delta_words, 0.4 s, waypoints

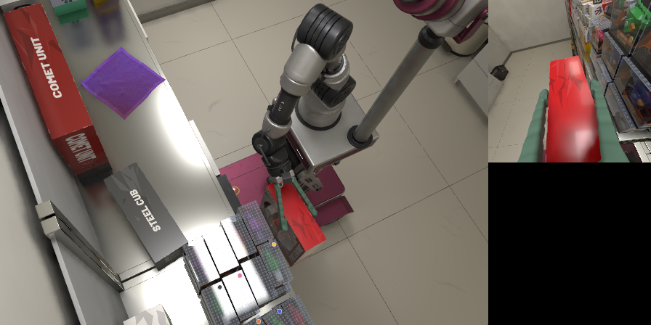R 287 1293 380, 41 56 -72, -88 2 -48, 84. Camera 1837, 9 91 39, 100 -10 0

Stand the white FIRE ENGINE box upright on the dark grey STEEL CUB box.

R left 63 up 105 away 111 tipaway 0 close 5
